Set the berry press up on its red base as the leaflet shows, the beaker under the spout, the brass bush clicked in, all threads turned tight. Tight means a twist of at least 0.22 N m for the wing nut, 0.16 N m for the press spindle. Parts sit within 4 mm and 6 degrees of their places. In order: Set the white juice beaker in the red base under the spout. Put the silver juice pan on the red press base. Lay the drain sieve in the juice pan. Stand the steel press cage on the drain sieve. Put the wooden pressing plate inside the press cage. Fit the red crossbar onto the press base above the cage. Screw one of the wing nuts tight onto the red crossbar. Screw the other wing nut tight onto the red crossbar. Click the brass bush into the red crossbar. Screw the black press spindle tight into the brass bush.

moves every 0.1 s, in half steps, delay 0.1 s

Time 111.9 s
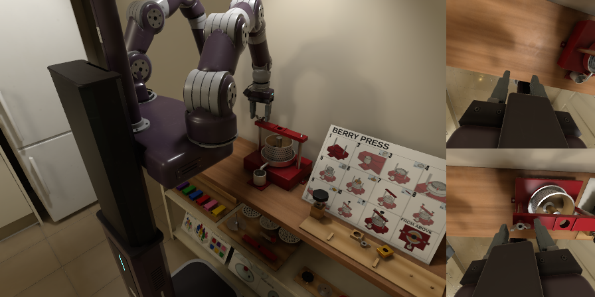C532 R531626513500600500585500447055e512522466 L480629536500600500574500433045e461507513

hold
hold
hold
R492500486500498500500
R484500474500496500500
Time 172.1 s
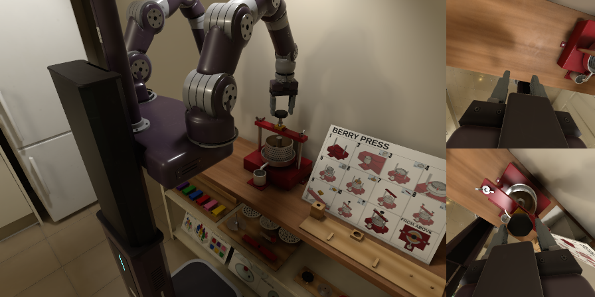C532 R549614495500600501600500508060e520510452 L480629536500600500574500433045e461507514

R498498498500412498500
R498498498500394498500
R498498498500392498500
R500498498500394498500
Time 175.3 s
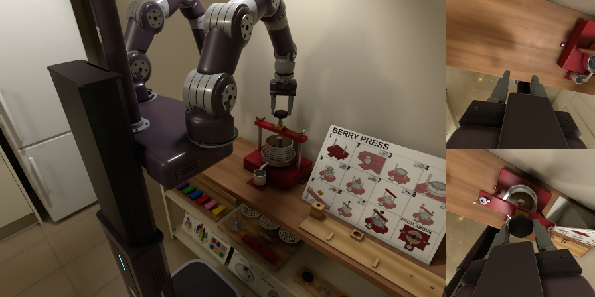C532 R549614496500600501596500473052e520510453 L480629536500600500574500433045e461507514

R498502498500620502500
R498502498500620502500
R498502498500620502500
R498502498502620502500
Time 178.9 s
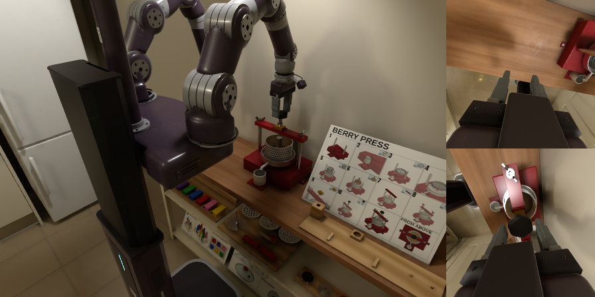C532 R549614496500600500564500576060e520510453 L480629536500600500574500433045e461507514

R500496498500380498500
R500496498500382498500
R498496498500388500500
R498498496500430500500
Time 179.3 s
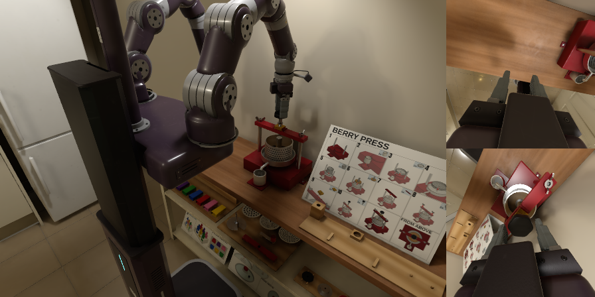C532 R549614496500600500481500598060e520510453 L480629536500600500574500433045e461507514

hold
hold
hold
R498498498500500500497
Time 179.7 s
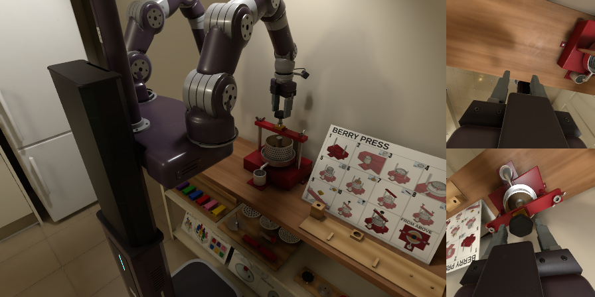C532 R549614496500600500452500588060e520510453 L480629536500600500574500433045e461507514

R498498498500500500496
hold
R500498498502500500497
hold
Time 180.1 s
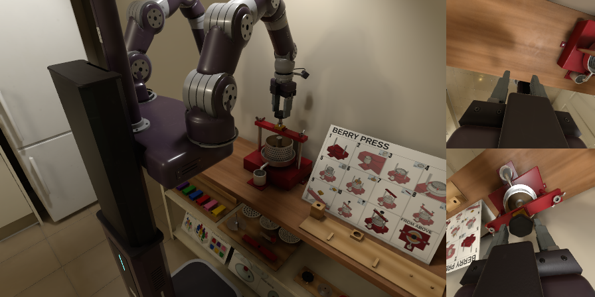C532 R548613496500600500452500588056e520510453 L480629536500600500574500433045e461507514

R500498498500500500497
hold
hold
hold
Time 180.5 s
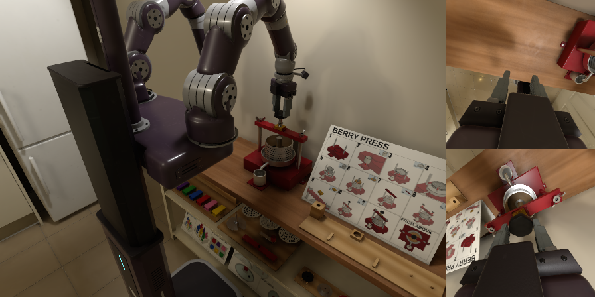C532 R549613496500600500452499588052e520510453 L480629536500600500574500433045e461507514

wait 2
R498500498
R498502498500526500500
R500504498500574500500
R500504498500608502500
R498504498500620502500
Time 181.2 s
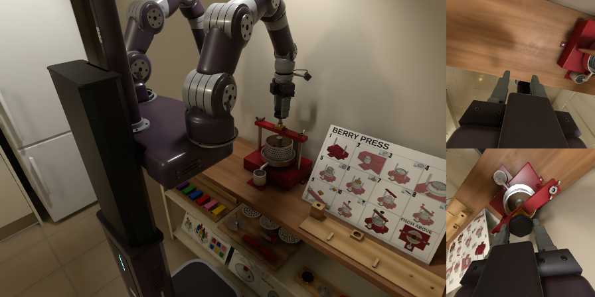C532 R549614496500600501484499599052e520510453 L480629536500600500574500433045e461507514

R498504498500622502500
R498504498500620502500
R498504498500620502500
R498504498500620502500
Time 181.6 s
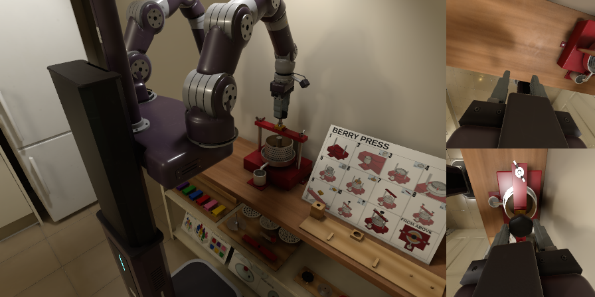C532 R549614496500600501567500575052e520510453 L480629536500600500574500433045e461507514

R498504498500622502500
R498504498498622502500
R498504498498622502500
R498504498500620502500
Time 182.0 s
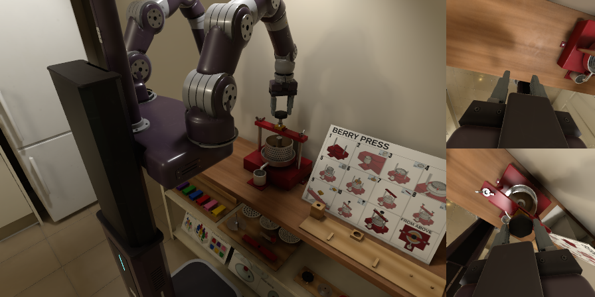C532 R549614496500600500600500495052e520510453 L480629536500600500574500433045e461507514

R498504498500620502496
R498504498500622502509
R498504498500620502500
R498504498500622502500
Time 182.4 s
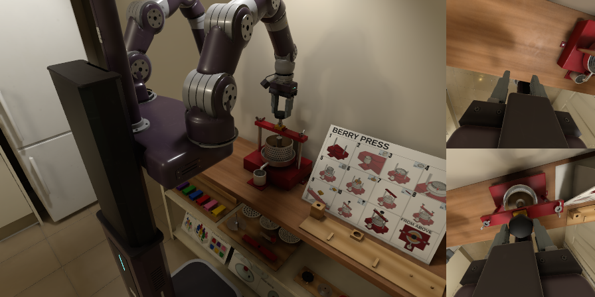C532 R549614496500600500559500420052e520511453 L480629536500600500574500433045e461507514

R498504498500620500500
R498504498500620500500
R498502498502622502500
R498502498502620502500
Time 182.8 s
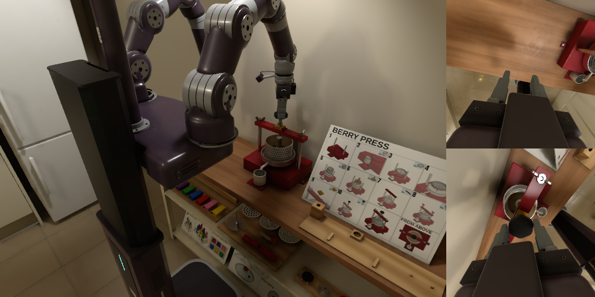C532 R549615496500600500475500403052e520511453 L480629536500600500574500433045e461507514

R498502498500620500500
R498502498500620500500
R498502498500620502500
R498504498502622502500
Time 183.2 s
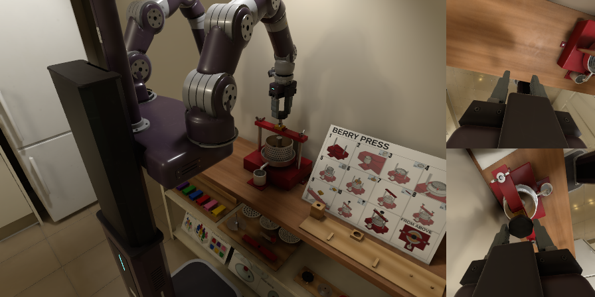C532 R549615496500600500410500457052e520511453 L480629536500600500574500433045e461507514

R498502498500596500500
R498502498500546500509
R498502498500514500510
R498502498500502500507
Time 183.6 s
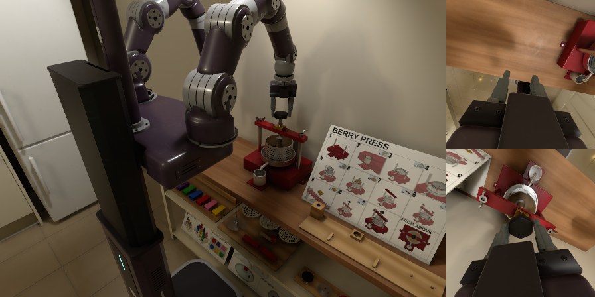C532 R549615496500600500401500510063e521511453 L480629536500600500574500433045e461507514

hold
hold
R500496498500474500500
R500496498500426500500
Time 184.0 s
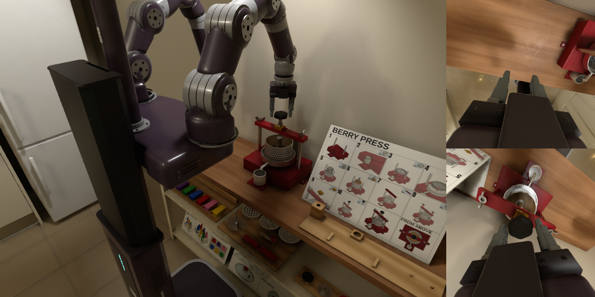C532 R548616496500600500400500509060e521511453 L480629536500600500574500433045e461507514

R500498498500392500500
R498498498502382498500
R498498498502382498500
R498496498500380498500
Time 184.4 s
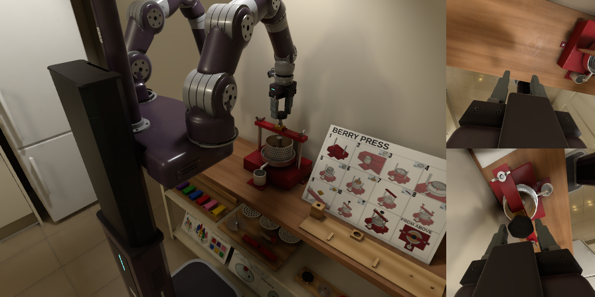C532 R549615496500600501423501437060e521511453 L480629536500600500574500433045e461507513

R498496498500380500500
R500498498500380500500
R500498498500382498500
R500498498500380498500
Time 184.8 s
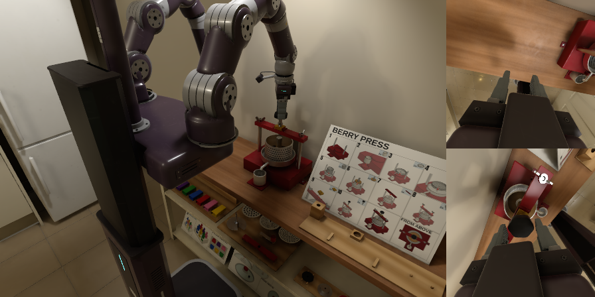C532 R549615496500600501500501400060e521511453 L480629536500600500574500433045e461507513

R498496496500380498500
R498498496500380498500
R498498498500382498500
R500498498500382498500
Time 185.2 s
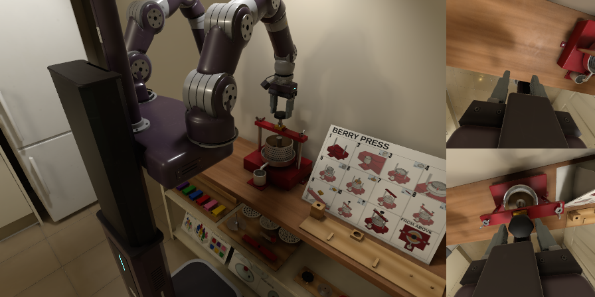C532 R548615496500600501578501437060e520511453 L480629536500600500574500433045e461507513

R500496498500382498500
R500496498500380498500
R498498498500380498500
R498498498500380498500
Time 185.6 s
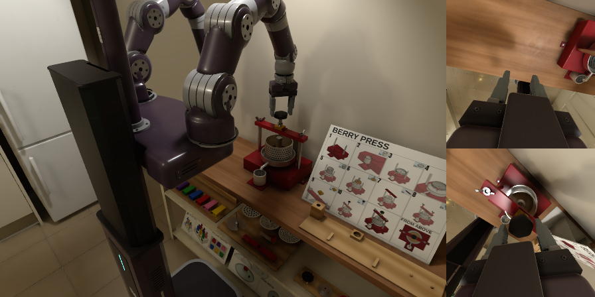C532 R549615496500600501598500521060e520511453 L480629536500600500574500433045e461507514

R498498498500380498500
R500496498500382498500
R500496498500382498500
R500498498500380498500
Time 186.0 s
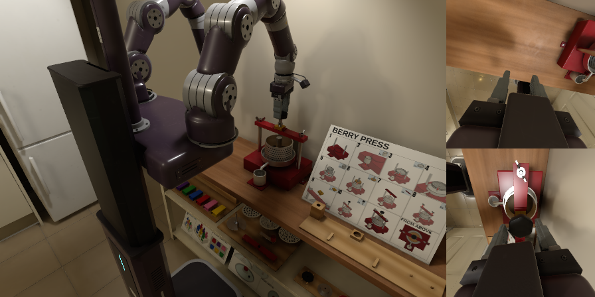C532 R549614496500600501546500589060e520511453 L480629536500600500574500433045e461507514

R498498498500380498500
R498498498500380498500
R498496498500406498500
R500498498500454500500
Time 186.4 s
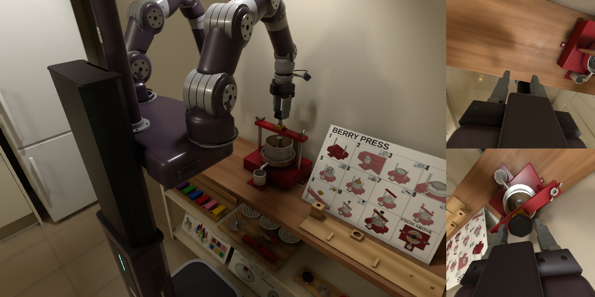C532 R549614496500600500462500592060e520511453 L480629536500600500574500433045e461507514

hold
hold
R498498496
R498498496500500500497
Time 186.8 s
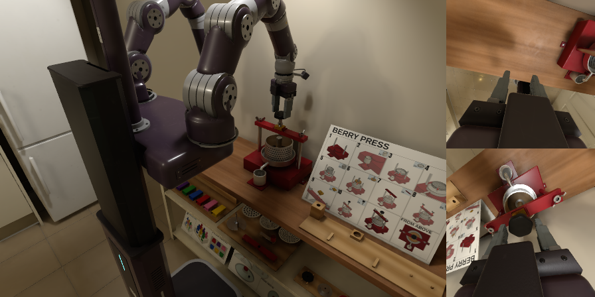C532 R549614496500600500452500588060e520511453 L480629536500600500574500433045e461507514

R498498498500500500496
hold
R498498498502500500497
hold
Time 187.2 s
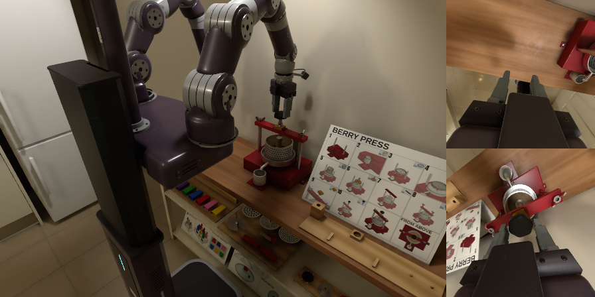C532 R549614496500600500452500588053e520511453 L480629536500600500574500433045e461507513

R500498498500500500497
R500498498
hold
hold
hold
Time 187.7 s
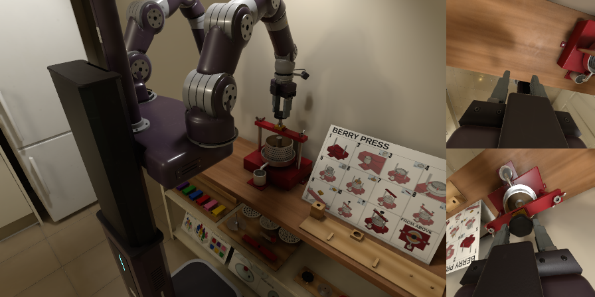C532 R548614496499600500452499588052e520511453 L480629536500600500574500433045e461507514

R500500498500500500496
R500500498500500500509
R500502498500528500500
R500504498500574500500
R500506498500608500500
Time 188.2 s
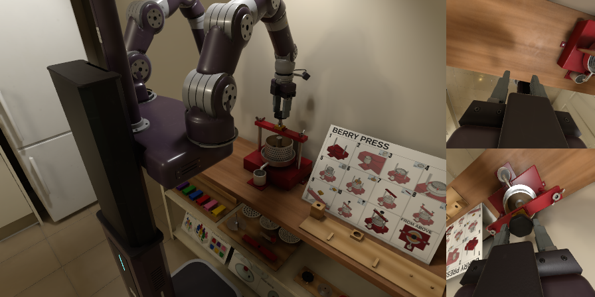C532 R549614496499600500465499594052e520511453 L480629536500600500574500433045e461507514

R498506498500618500500
R498504498500620502500
R498504498500620502509
R498504498500620502500
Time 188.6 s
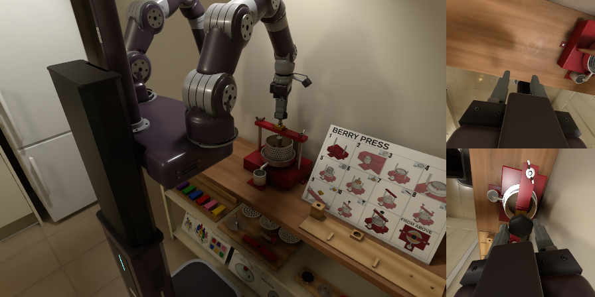C532 R549615496500600501549499587052e520511453 L480629536500600500574500433045e461507514

R498504498500622502500
R498502498500622502500
R498502498500620502500
R498502498500620502500
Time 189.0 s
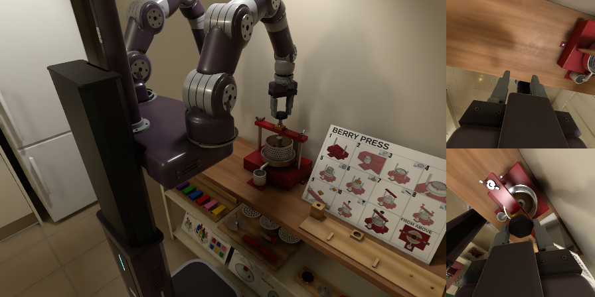C532 R549615496500600501598500517052e520511453 L480629536500600500574500433045e461507514

R498504498500622502500
R498504498500620502500
R498502498500620502500
R498502498500620502500
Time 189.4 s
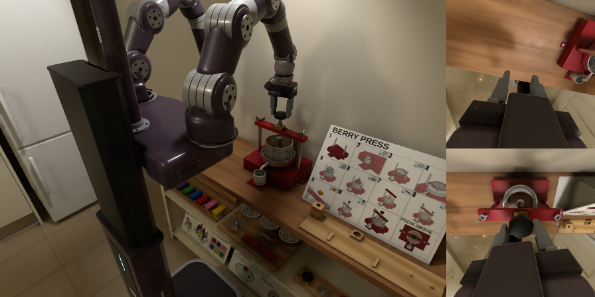C532 R549615496500600500576500435052e520511453 L480629536500600500574500433045e461507514

R498502498500620502500
R498504498502622502500
R498504498502622502500
R498502498500620502500
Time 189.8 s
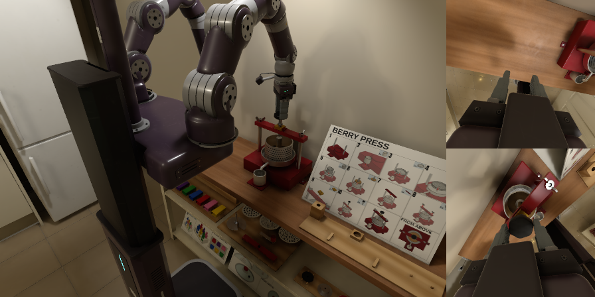C532 R549615496500600500497500400053e521511453 L480629536500600500574500433045e461507514

R498502498500622502500
R498502498500622500500
R498502498500622500500
R498504498500620500500
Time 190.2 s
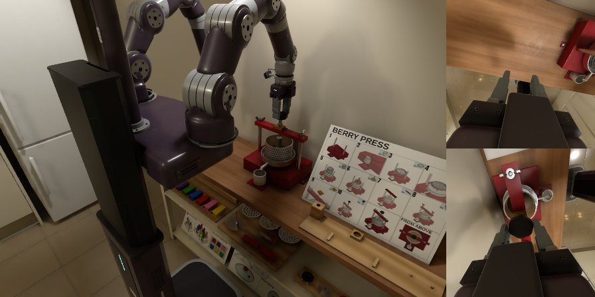C532 R549616496500600500421500439052e521511453 L480629536500600500574500433045e461507514

R498504498502620502500
R498504498502594502509
R498502498500548500500
R498502498498514500510
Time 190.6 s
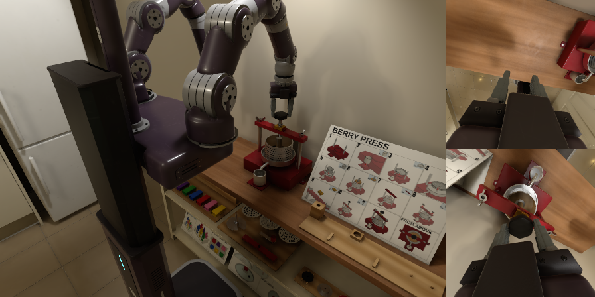C532 R549616496500600501400499508053e521511453 L480629536500600500574500433045e461507514

R498502498500502500507
hold
hold
R498496496500474500500
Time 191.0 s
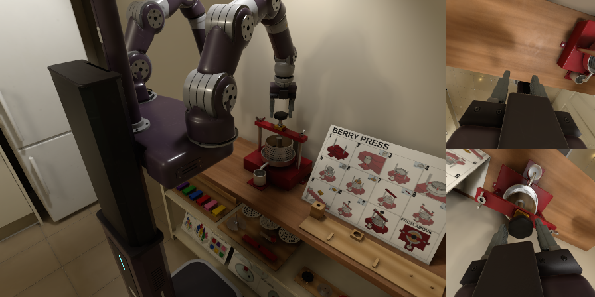C532 R549617496500600501401500511060e521512453 L480629536500600500574500433045e461507514

R500496498500426498500
R500496498500392498500
R498498498500382498500
R498498498500380500500
